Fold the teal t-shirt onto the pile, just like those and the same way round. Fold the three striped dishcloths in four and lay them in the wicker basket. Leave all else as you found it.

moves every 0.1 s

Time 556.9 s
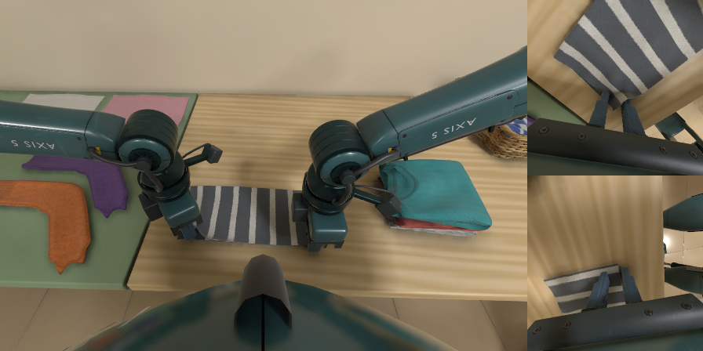C547 R520602305500600500499500400022e587513304 L463602310500600500553500415022e392528298 E500548

R500500496 L500500496
R500500496 L500500494
R500500495 L499500491
R500500495 L499500489
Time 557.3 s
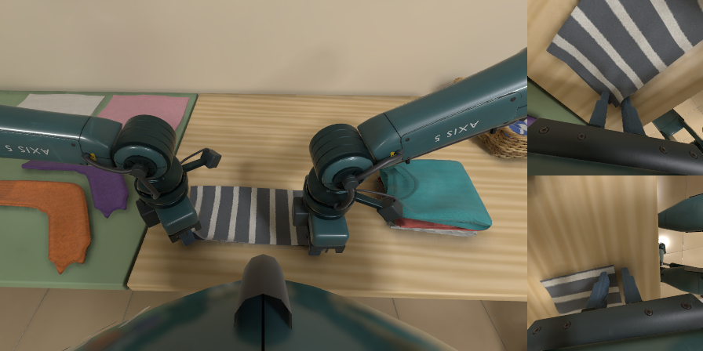C547 R520602303500600500499500400022e587513303 L463602307500600500553500415022e391528297 E500548

R500499495 L499499489
R500495494 L499495491
R500490493 L499490492
R500484493 L499484493
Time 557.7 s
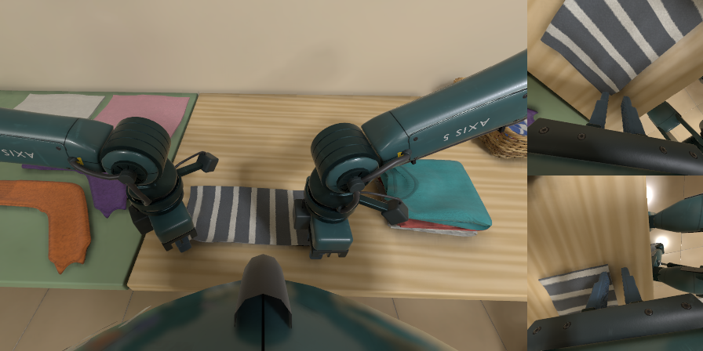C547 R520599300500600500499500400022e588512303 L462599303500600500553500415022e390527296 E500548

R500479494 L499479495
R500477496 L500476497
R499478498 L500478498
R500486499 L500486499
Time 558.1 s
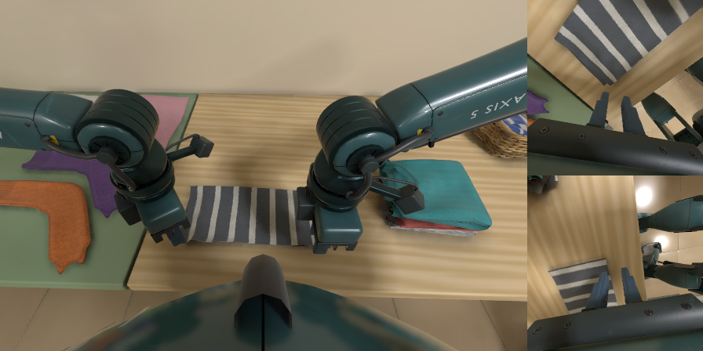C547 R520589299500600500499500400022e590507300 L462590302500600501553501415022e389523295 E500548

R500495500
hold
hold
R500500501500498500500 L498497500500499500500
